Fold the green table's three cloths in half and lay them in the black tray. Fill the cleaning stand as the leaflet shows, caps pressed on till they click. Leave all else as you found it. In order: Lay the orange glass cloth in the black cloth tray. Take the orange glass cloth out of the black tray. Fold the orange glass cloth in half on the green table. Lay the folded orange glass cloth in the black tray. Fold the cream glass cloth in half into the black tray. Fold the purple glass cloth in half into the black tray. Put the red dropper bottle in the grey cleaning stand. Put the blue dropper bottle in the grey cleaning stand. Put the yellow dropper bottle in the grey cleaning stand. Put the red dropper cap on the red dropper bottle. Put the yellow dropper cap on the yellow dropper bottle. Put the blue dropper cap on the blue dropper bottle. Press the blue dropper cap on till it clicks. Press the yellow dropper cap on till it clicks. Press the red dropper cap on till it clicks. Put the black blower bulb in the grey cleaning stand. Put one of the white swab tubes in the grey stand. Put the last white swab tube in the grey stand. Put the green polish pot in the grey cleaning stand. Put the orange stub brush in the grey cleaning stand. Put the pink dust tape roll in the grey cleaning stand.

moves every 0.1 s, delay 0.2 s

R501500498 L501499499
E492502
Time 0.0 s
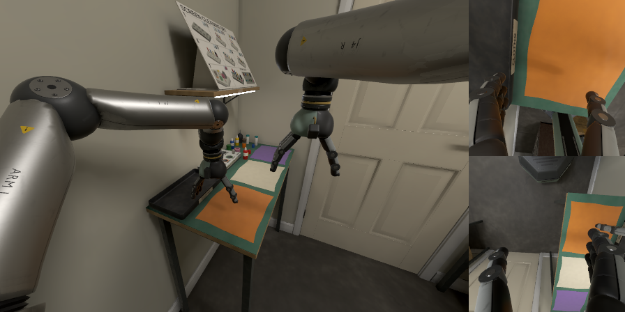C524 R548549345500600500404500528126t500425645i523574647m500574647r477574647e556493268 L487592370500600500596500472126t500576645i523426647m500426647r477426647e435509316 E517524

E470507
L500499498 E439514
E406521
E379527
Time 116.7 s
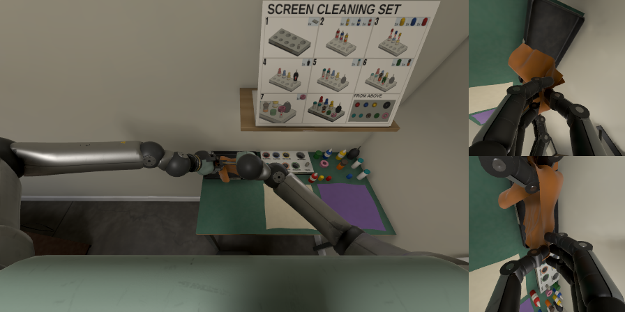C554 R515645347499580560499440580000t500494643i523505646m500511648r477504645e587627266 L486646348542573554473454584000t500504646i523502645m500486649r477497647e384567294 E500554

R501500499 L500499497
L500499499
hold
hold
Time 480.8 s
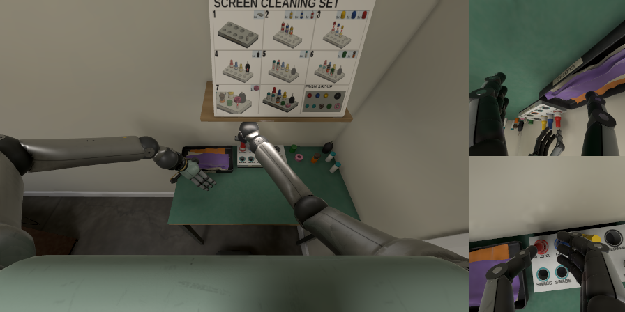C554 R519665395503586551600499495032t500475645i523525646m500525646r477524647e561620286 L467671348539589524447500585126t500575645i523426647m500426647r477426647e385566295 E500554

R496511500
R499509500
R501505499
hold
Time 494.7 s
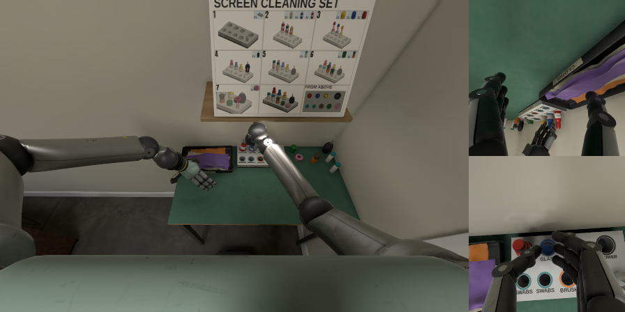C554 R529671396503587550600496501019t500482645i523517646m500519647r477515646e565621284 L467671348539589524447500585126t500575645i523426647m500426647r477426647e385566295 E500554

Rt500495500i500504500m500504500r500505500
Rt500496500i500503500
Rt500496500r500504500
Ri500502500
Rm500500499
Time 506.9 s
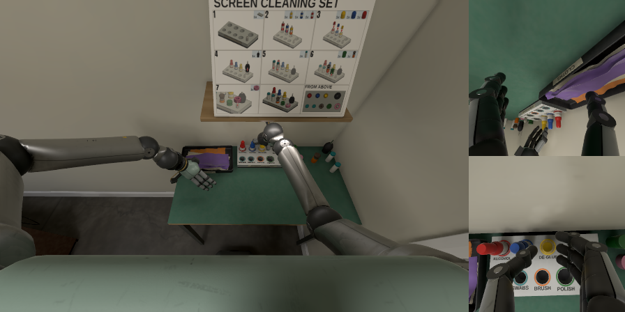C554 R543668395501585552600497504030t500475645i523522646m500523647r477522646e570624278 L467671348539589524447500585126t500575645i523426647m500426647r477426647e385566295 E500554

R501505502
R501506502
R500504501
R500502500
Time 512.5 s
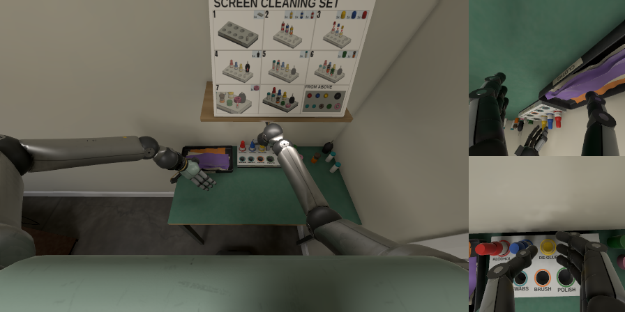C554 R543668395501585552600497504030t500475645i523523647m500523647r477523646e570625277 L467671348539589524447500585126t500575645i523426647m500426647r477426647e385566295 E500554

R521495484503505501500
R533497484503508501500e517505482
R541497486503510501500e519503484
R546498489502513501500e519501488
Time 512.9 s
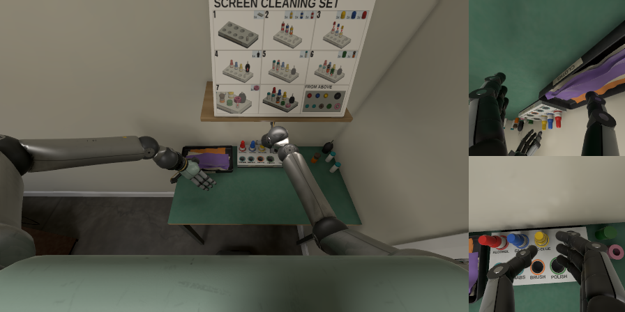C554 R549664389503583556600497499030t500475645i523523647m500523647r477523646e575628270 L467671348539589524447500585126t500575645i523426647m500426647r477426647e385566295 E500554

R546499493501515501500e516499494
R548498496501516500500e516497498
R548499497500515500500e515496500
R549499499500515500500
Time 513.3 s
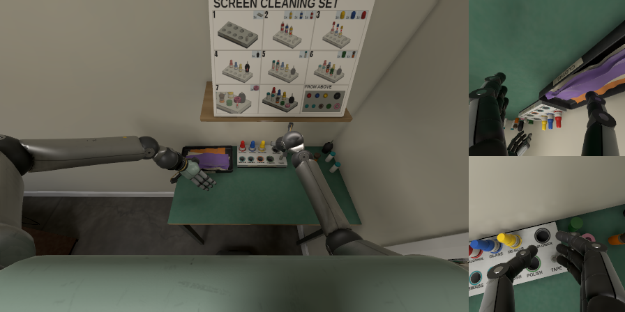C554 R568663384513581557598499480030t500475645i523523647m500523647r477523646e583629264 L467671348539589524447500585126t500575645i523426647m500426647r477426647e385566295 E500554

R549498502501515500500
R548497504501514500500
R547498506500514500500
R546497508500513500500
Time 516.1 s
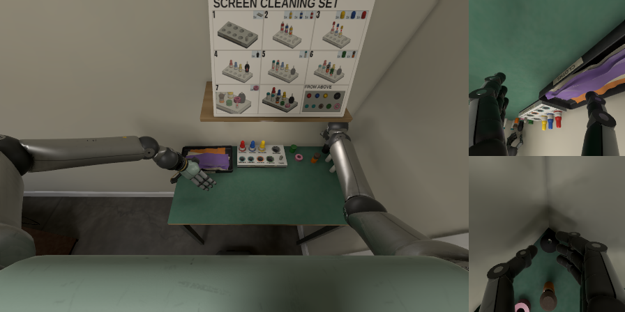C554 R633666396541582540570500429030t500475645i523523647m500523647r477523646e595615283 L467671348539589524447500585126t500575645i523426647m500426647r477426647e385566295 E500554

R506509502t500510497i500495499m500494498r500496499
R507511502t500502500i500498500m500499500r500498500
R506509502t500504499i500498500m500497500r500498500
R503505502t500497502i500500501m500501501r500501501
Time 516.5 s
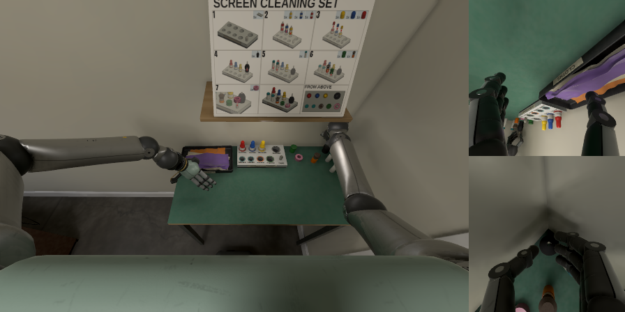C554 R635669397541582540570500429023t500479644i523521646m500520646r477521646e594614284 L467671348539589524447500585126t500575645i523426647m500426647r477426647e385566295 E500554

R501502500t500498501r500500501
R500500499
Rr500499500
hold
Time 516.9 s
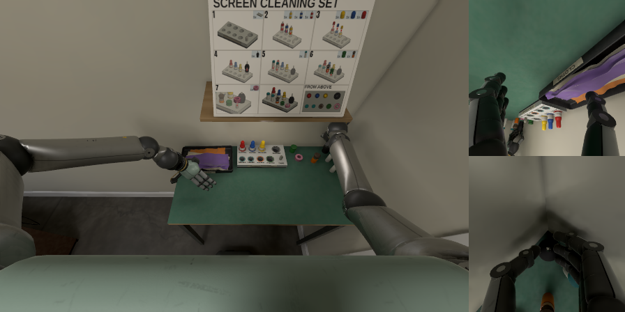C554 R636672398541582540570500429021t500480645i523520647m500519647r477520647e594613286 L467671348539589524447500585126t500575645i523426647m500426647r477426647e385566295 E500554

hold
R501499499
R501499498
hold
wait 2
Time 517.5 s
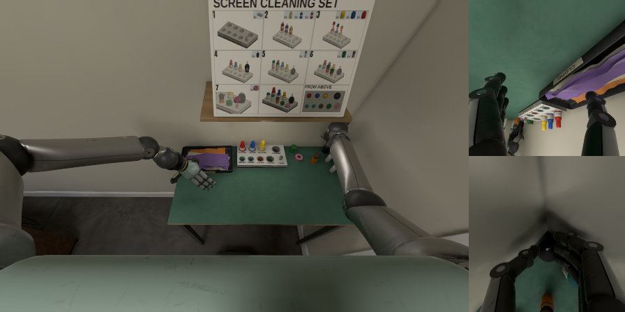C554 R637672398541582540570500429022t500479645i523520647m500519647r477519647e594613286 L467671348539589524447500585126t500575645i523426647m500426647r477426647e385566295 E500554

Rt500509500m500491500
hold
Rm500490500
R500499499m500490499
Rt500505500m500489499
Rt500506499m500488497
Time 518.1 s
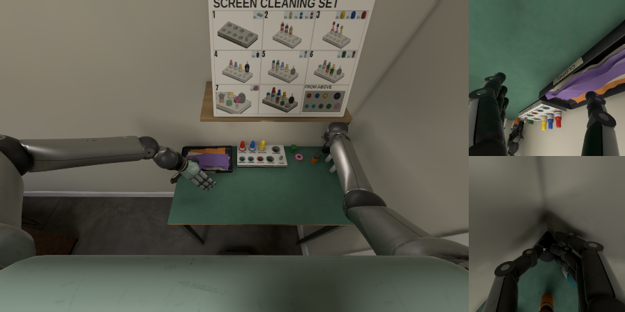C554 R637672398541582540570500429009t500486645i523520647m500513647r477519647e594613286 L467671348539589524447500585126t500575645i523426647m500426647r477426647e385566295 E500554

Rt500509498m500486495
Rt500511496m500485493
Rt500512495m500486494
R500501499500500500500t500512494m500487494
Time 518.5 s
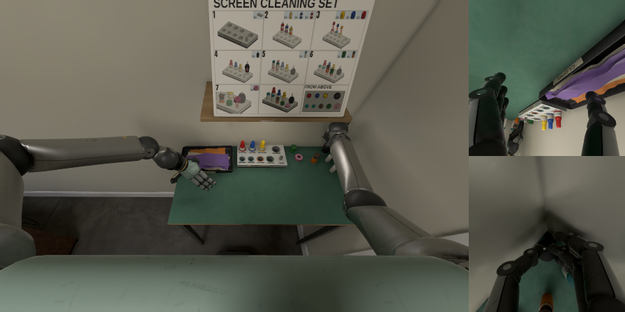C554 R637672398541582540570500429006t500487646i523520647m500510649r477519647e594613287 L467671348539589524447500585126t500575645i523426647m500426647r477426647e385566295 E500554

Rt500512493m500488494
hold
R499500498
R499498498
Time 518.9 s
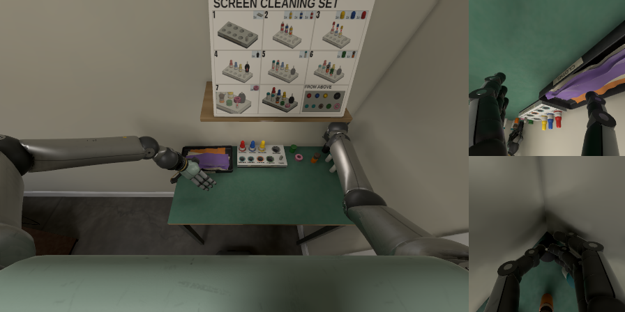C554 R637672399541582540570500429003t500490645i523520647m500511648r477519647e594612287 L467671348539589524447500585126t500575645i523426647m500426647r477426647e385566295 E500554

R499495499
R499492499
R498489498
hold
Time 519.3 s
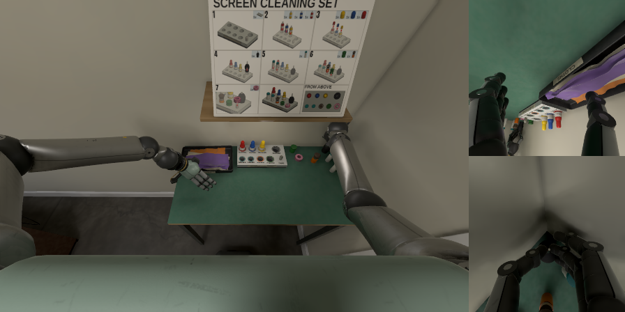C554 R637671398541582540570500429002t500492643i523520647m500511648r477519647e594613286 L467671348539589524447500585126t500575645i523426647m500426647r477426647e385566295 E500554

hold
R500498499
hold
hold
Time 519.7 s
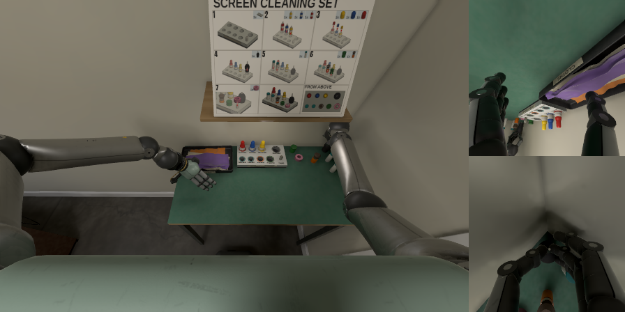C554 R636669398541582540570500429002t500492643i523520647m500511648r477519647e594613286 L467671348539589524447500585126t500575645i523426647m500426647r477426647e385566295 E500554

hold
R494496499500500497500
R488493499499499495500
R486492498498499494500
R486492498498499494500
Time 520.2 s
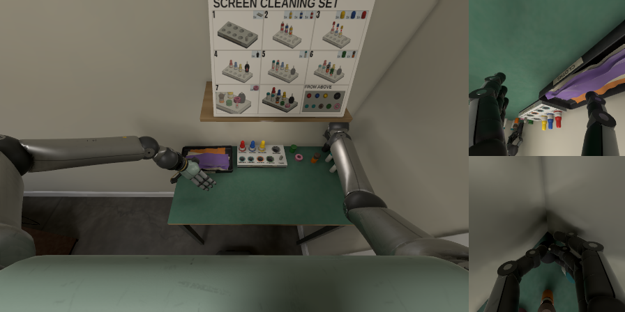C554 R635668398542581540570499429002t500492643i523520647m500511648r477519647e594613285 L466671348539589524447500585126t500575645i523426647m500426647r477426647e385566295 E500554

R485493497499497496500e503500498
R482493497500495499500e503503494
R475492496500492500500
R468491496500490500500
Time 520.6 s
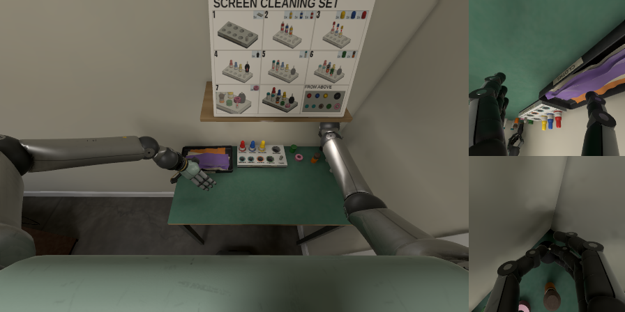C554 R629665398547579540572492431002t500492643i523520647m500511648r477519647e595614284 L467671348539589524447500585126t500575645i523426647m500426647r477426647e385566295 E500554

R465490496500489500500
R465490497500489500500
R466491497500490500500
R466493498500490500500
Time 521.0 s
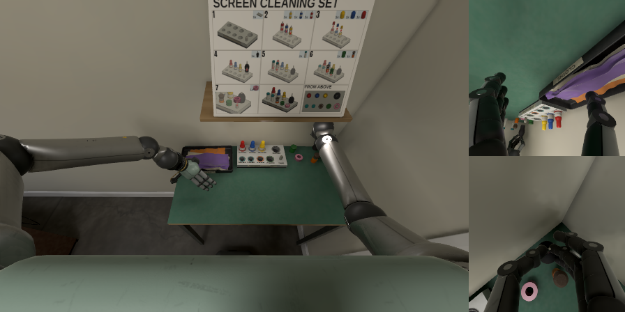C554 R616662397542578546581491442002t500492643i523520647m500511648r477519647e595618279 L467671348539589524447500585126t500575645i523426647m500426647r477426647e385566295 E500554

R465495498500491500500
R465496498500491501500
R464497498500491501500e493503500
R465498498500492500500
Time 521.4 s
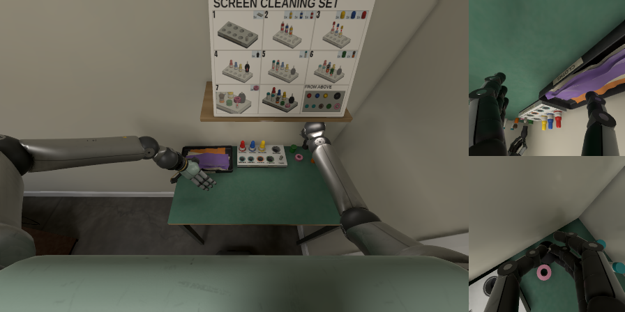C554 R601659396535578552589491454002t500492643i523520647m500511648r477519647e592621276 L467671348539589524447500585126t500575645i523426647m500426647r477426647e385566295 E500554

R465499499500492500500
R465500500500492500500
R468501500500492500500
R472502500500493501500
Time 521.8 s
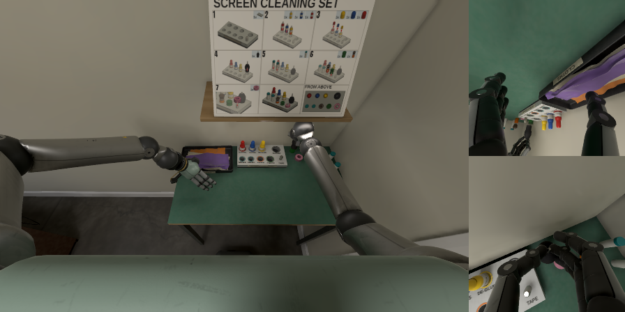C554 R585658396527578556594491466002t500492643i523520647m500511648r477519647e589622275 L467671348539589524447500585126t500575645i523426647m500426647r477426647e385566295 E500554

R479502499500495501500
R486501499500496500500
R489502499500497500500
R490503499500497500500
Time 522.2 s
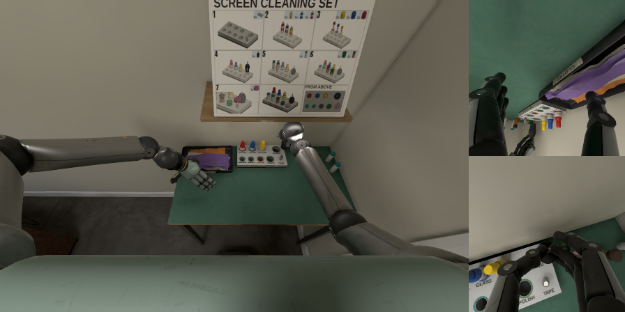C554 R572659396521579558597492476002t500492643i523520647m500511648r477519647e586623275 L467671348539589524447500585126t500575645i523426647m500426647r477426647e385566295 E500554

R487503499500497500500
R485504499500497500500
R487504500
R491503499500499500500
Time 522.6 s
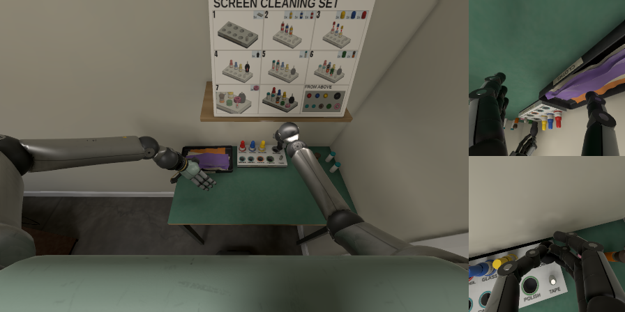C554 R567661396519579559598491481002t500492643i523520647m500511648r477519647e584624275 L467671348539589524447500585126t500575645i523426647m500426647r477426647e385566295 E500554

hold
hold
R500499499
R500499499
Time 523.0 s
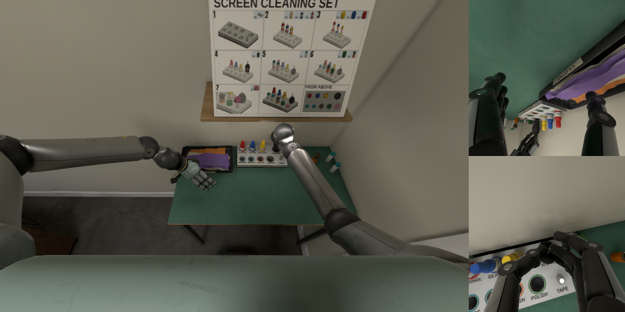C554 R563662396518579559598491483002t500492643i523520647m500511648r477519647e583624276 L467671348539589524447500585126t500575645i523426647m500426647r477426647e385566295 E500554

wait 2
R501500499e503498502
R501502499501499499500
R502502499
R501502499500500499500
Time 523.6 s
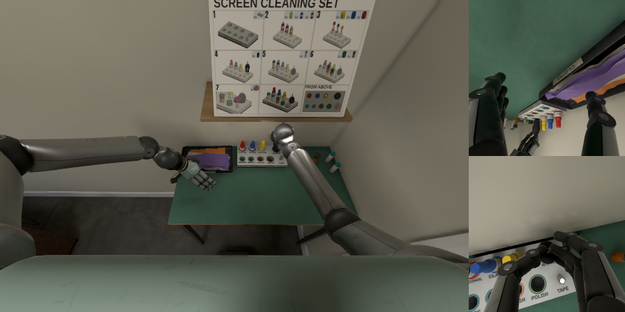C554 R562662396518579559598491482002t500492643i523520647m500511648r477519647e583623276 L467671348539589524447500585126t500575645i523426647m500426647r477426647e385566295 E500554

hold
hold
R501499499
hold
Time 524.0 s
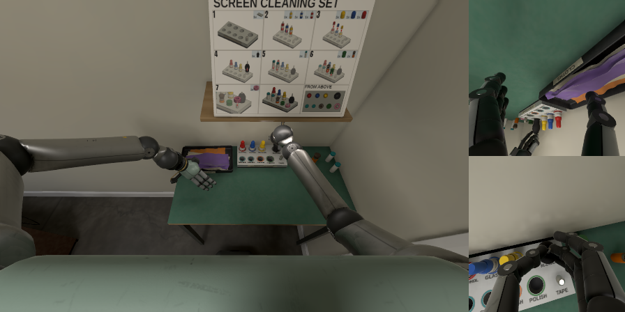C554 R563664396519578560598490483002t500492643i523520647m500511648r477519647e584623277 L467671348539589524447500585126t500575645i523426647m500426647r477426647e385566295 E500554

hold
R500499499
hold
R500500499
R500502499
R500503499
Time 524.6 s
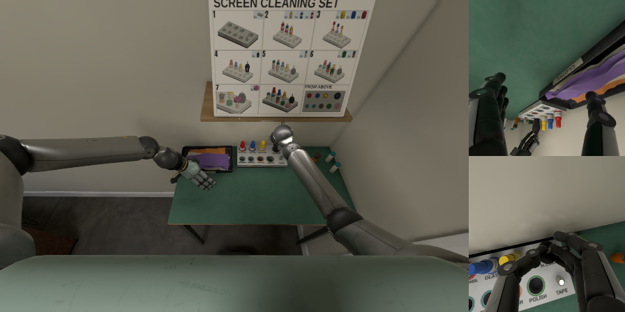C554 R563664396519578560598490483002t500492643i523520647m500511648r477519647e584623277 L467671348539589524447500585126t500575645i523426647m500426647r477426647e385566295 E500554

R500503499
R501504499
R501504499
R501504498
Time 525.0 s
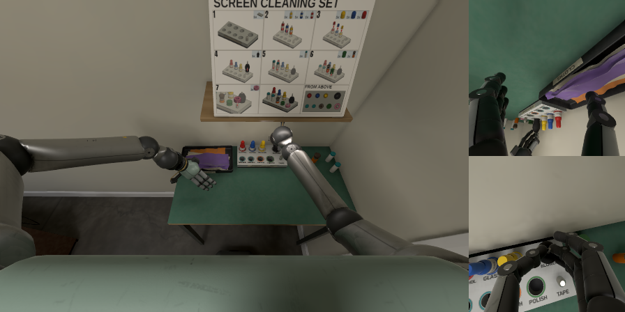C554 R563666397519578560598490483002t500492643i523520647m500511648r477519647e584623277 L467671348539589524447500585126t500575645i523426647m500426647r477426647e385566295 E500554

R500505498
R501505499
R501504499
R500503499
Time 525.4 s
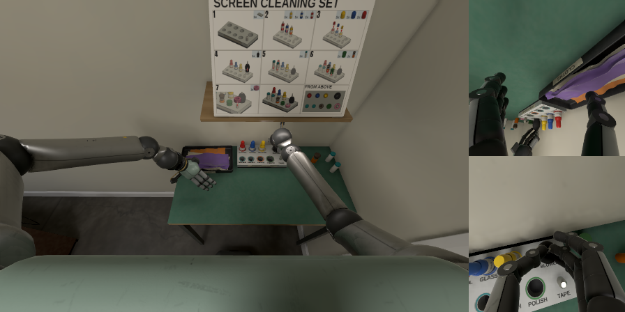C554 R563668396519578560598490483002t500492643i523520647m500511648r477519647e584623276 L467671348539589524447500585126t500575645i523426647m500426647r477426647e385566295 E500554

R500503499
hold
hold
hold
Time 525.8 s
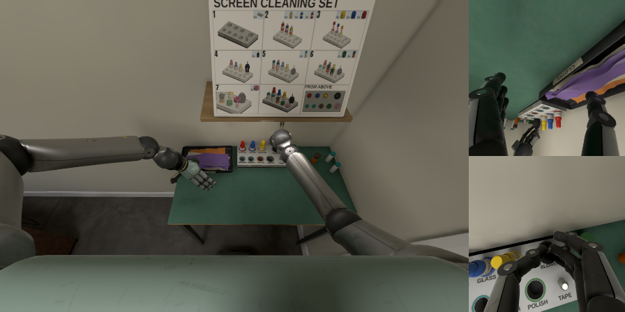C554 R563670397519578560598490483002t500492643i523520647m500511648r477519647e584623276 L467671348539589524447500585126t500575645i523426647m500426647r477426647e385566295 E500554

hold
Rt500498501m500498499
Rt500499500m500499500
Ri500501500m500501500r500501500
hold
Rt500499500i500502500m500501500r500502500
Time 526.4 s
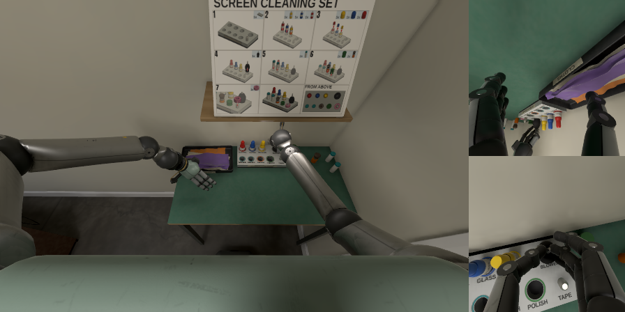C554 R563670397519578560598490483004t500490644i523520647m500512648r477519647e584623276 L467671348539589524447500585126t500575645i523426647m500426647r477426647e385566295 E500554

Ri500502500m500501500r500502500
Rt500494500i500505500m500505499r500505500
Rt500486501i500508500m500510499r500508500
Rt500485501i500508500m500512499r500509500
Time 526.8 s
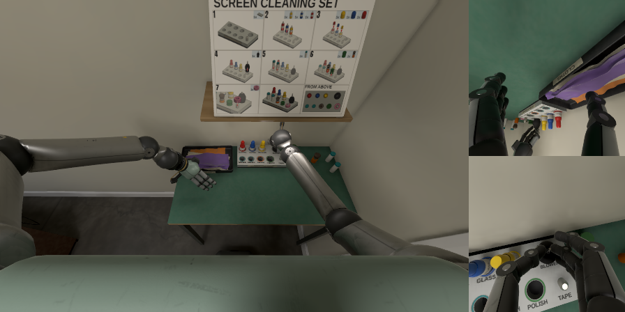C554 R563670396519578560598490483006t500489643i523521647m500514648r477521647e584623276 L467671348539589524447500585126t500575645i523426647m500426647r477426647e385566295 E500554

Ri500505499m500509499r500505500
Ri500501500
Ri500499500m500501500r500499500
Ri500498500r500498500
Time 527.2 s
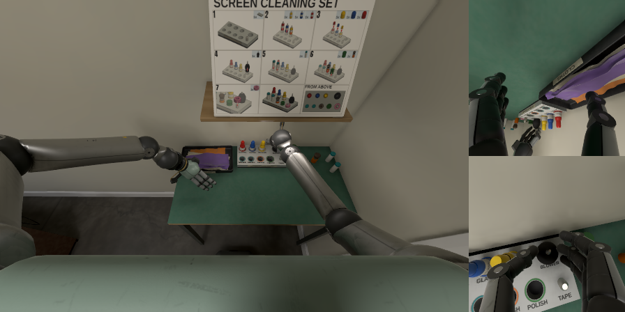C554 R563670396519578560598490483031t500476644i523529647m500525647r477529647e584623276 L467671348539589524447500585126t500575645i523426647m500426647r477426647e385566295 E500554

Ri500497500r500497500
Ri500497500r500497500
Rr500497500
hold
R500497496
R499493492
R498490486
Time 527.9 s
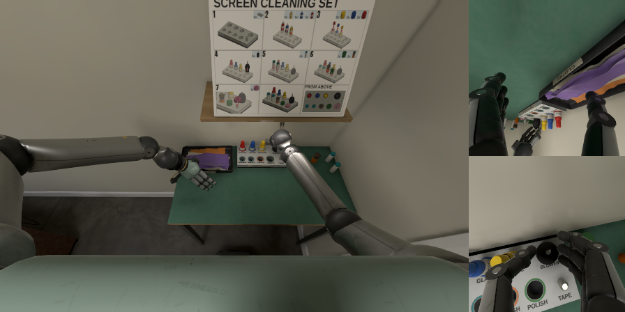C554 R563670396519578560598490483033t500474645i523525647m500525647r477526647e584623276 L467671348539589524447500585126t500575645i523426647m500426647r477426647e385566295 E500554

R499489479500500502500
R500491478499500503500
R501494483499500502500
R505497485499501502500
